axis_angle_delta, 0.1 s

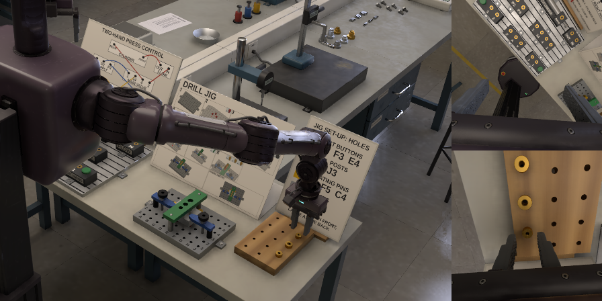R 505 -516 63, 0 0 -100, 9 100 0, 30. L 368 248 454, 0 0 -100, 64 -77 0, 110. Base. Camera -858 -992 1274, 73 39 -57, 52 -85 8

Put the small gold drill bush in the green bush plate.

right position: 0.0 0.1 -0.9; rotation: -0.75 -0.50 -0.43 0.1
left position: 0.0 0.0 0.0
base: 0.0 0.0 0.0
